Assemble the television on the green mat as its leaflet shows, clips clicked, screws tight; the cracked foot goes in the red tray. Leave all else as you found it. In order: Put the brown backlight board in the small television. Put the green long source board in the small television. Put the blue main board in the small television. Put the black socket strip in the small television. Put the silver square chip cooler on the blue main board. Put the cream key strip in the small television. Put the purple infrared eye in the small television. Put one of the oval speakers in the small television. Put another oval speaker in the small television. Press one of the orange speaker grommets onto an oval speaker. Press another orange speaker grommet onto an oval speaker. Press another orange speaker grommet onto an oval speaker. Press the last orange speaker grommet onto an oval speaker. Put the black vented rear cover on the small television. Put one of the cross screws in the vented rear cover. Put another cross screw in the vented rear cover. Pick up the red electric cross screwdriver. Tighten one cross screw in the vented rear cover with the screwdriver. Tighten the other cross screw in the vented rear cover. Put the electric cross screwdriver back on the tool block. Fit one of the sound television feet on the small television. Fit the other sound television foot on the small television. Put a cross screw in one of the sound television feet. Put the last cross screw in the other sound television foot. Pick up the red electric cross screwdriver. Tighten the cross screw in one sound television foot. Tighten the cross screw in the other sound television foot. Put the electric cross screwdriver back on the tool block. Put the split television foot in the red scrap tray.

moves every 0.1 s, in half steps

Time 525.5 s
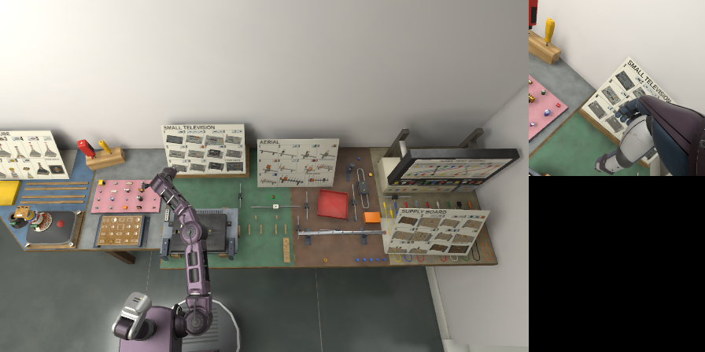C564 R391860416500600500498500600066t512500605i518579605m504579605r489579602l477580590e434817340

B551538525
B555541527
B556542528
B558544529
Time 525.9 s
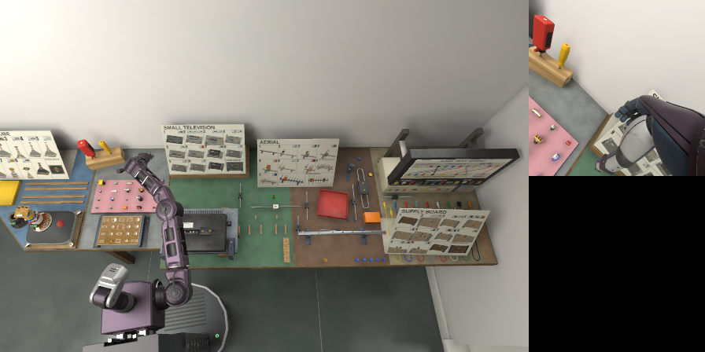C564 R358861436500600500490500600066t512500605i518579605m504579605r489579602l477580590e407817363

B558544529
B557543528
B556542528
B554540527
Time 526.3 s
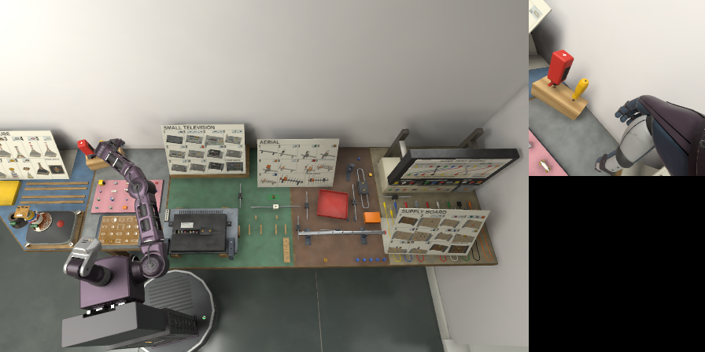C564 R325861452500600500483500599066t512500605i518579605m504579605r489579602l477580590e377817385

B552538525
B548535523
B542532521
B538528519
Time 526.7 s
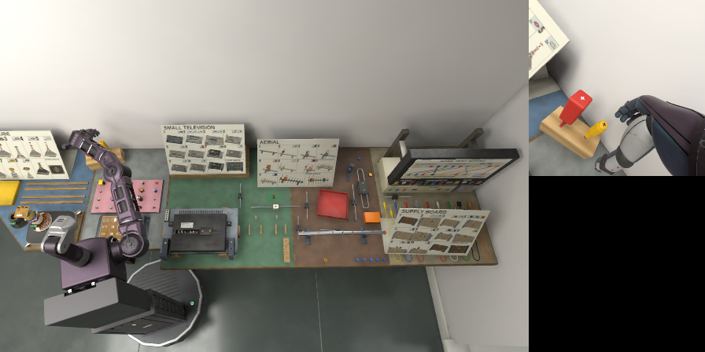C564 R289861466500600500475500597066t512500605i518579605m504579605r489579602l477580590e350817402

B532523516
B527519513
B520515510
B513510506
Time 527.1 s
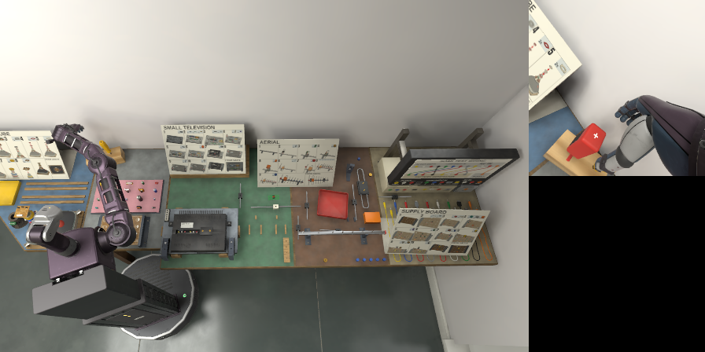C564 R270861472500600500471500596066t512500605i518579605m504579605r489579602l477580590e334817410

hold
hold
hold
hold
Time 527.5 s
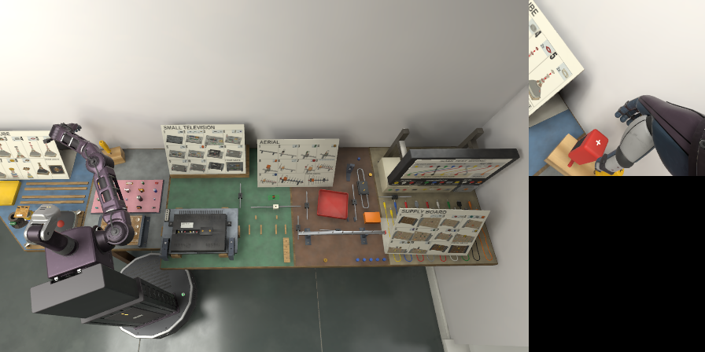C564 R269860472500600500471500596066t512500605i518579605m504579605r489579602l477580590e332817411

hold
hold
hold
hold
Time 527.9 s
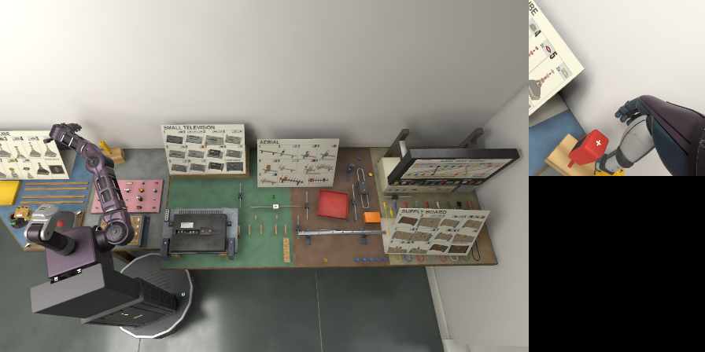C564 R268861472500600500471500596066t512500605i518579605m504579605r489579602l477580590e332817411

hold
hold
R501510498
R503522499500498500500
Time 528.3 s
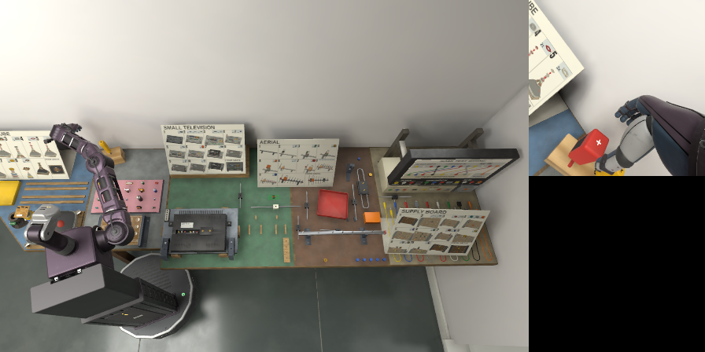C564 R269862472500600500470500596066t512500605i518579605m504579605r489579602l477580590e332818411

R504532500
R504530500500498500500
R503520499
hold
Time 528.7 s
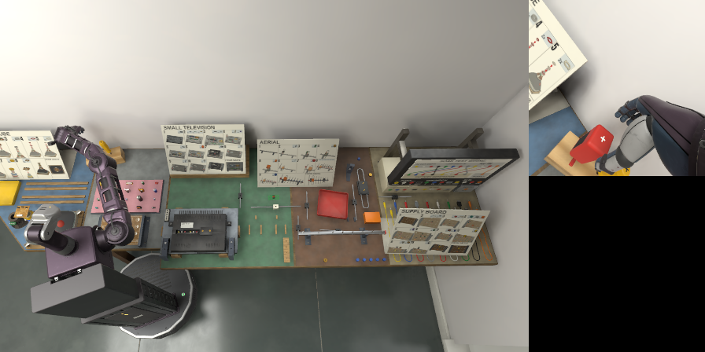C564 R269867473500600500469500595066t512500605i518579605m504579605r489579602l477580590e333820412

hold
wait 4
R496506495501500498500
R492516494502500496500
R492534494502502496500
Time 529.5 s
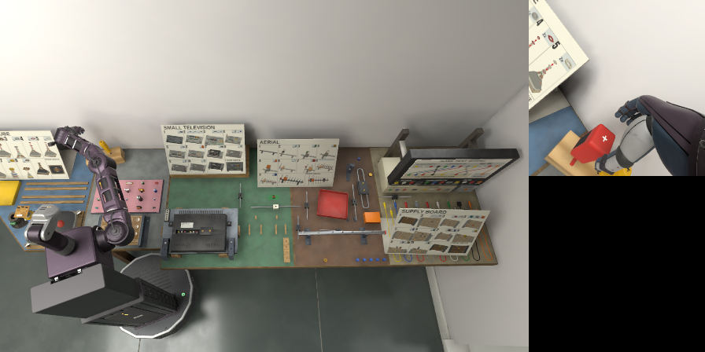C564 R269868473501600500469500595066t512500605i518579605m504579605r489579602l477580590e332821412

R494548495
R497556496501500498500
R499558497
R501544498
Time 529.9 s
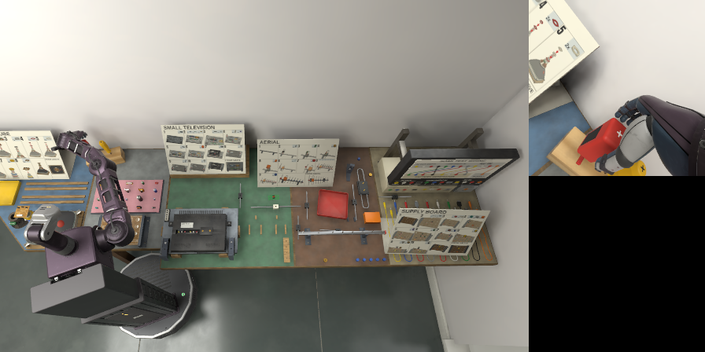C564 R268878472502600501470500595066t512500605i518579605m504579605r489579602l477580590e331827412

R501530498
R501514498
hold
hold
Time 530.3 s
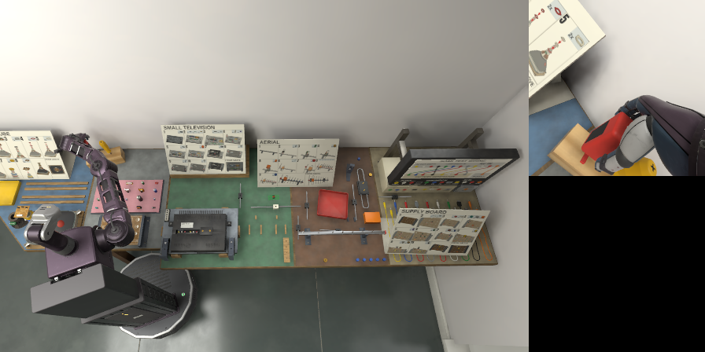C564 R268883472502600501470500595066t512500605i518579605m504579605r489579602l477580590e331829412

hold
Rt500505500i500495500m500495500r500495500l500490502
hold
Rt500505500i500495500m500495500r500495500l500491501
Rt500505500i500495500m500495500r500495500l500494500
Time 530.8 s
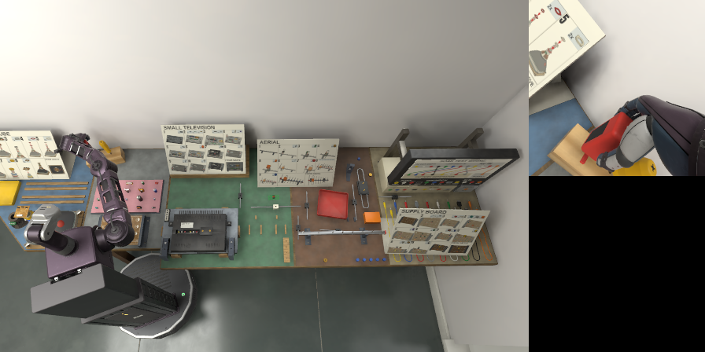C564 R268883472502600501470500595056t513505605i518573605m504574605r489574602l477569592e331829412

Rt500505500i500495500m500495500r500495500l500495500
Ri500495500m500495500r500495500l500494500
Rt500504500i500495500m500495500r500495500l500494500
Rt500504500i500495500m500495500r500495500l500495500
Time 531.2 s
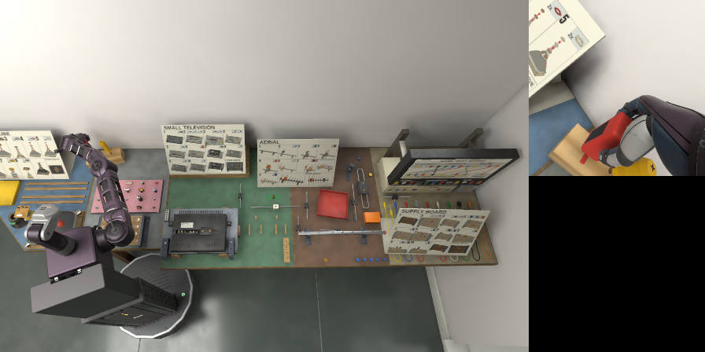C564 R268882472502600501470500595044t513510605i518567605m504567605r489568602l477562592e331829412

Rt500504500i500495500m500495500r500495500l500495500
Rt500504500i500495500m500495500r500495500l500495500
Rt500501500i500499500m500498500r500495500l500495500
Rt501513498i500494499m500498499r500495500l500503500
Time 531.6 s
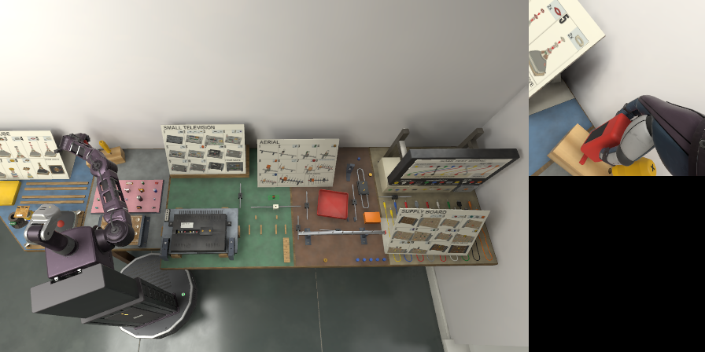C564 R268882473502600501470500595040t513511605i518564605m504564605r489563602l476557592e331829412

Rt502527493i500488497m500495498r500497500
Rt503537488i500482496m500492498r500496499
R499492497r501495499
R497482496500502500500t503535488i499480495m500489498l500498500
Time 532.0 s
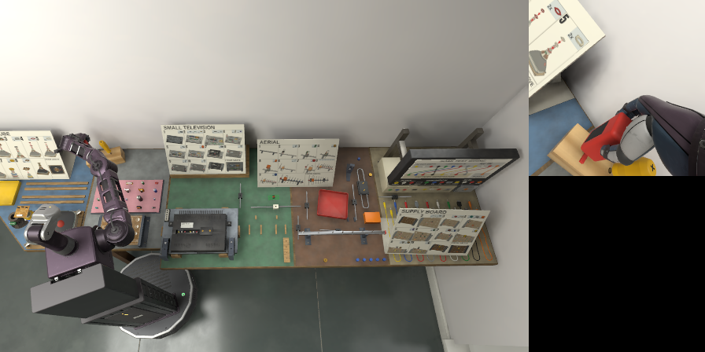C564 R269882472502600501470500595036t513515604i518564605m504564605r489563602l476561592e331829412

R497464496t502534488i499479494m500488497
R497438496e502462496
R500416496
R500402496
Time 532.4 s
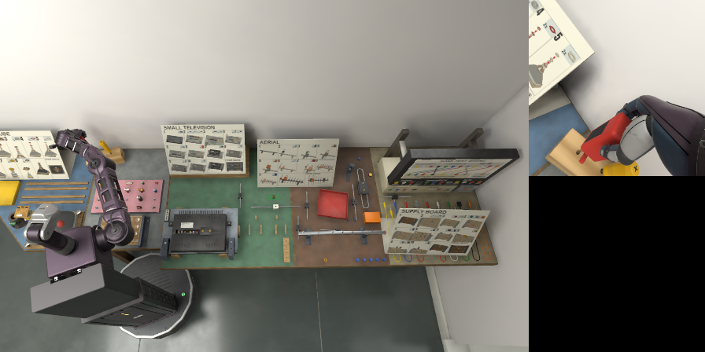C564 R268870472502600501470500596036t514515605i517563605m503563605r490563602l476559592e331823412

R496406487499498502500
R491410475499496502500
R485424459500492500500
R479442444500490500500
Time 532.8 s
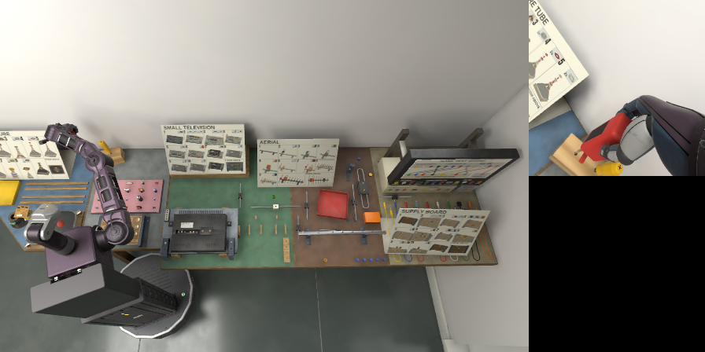C564 R267856469501600500468500595036t514515605i517563605m503563605r490563602l476559592e332814411

R474462432500488500500e512464495
R470476428500488500500
R466486422500486500500
R464492414500484500500t501535487i500480495
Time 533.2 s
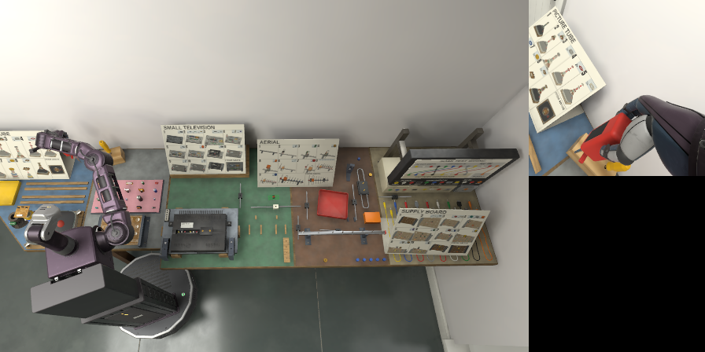C564 R260851454501600501459500591036t514515605i517563605m503563605r490563602l476559592e334809410

R460496403500482500500
R457496392499480502500
R452496385497480501500e481480485
R451498382497478501500e473480482
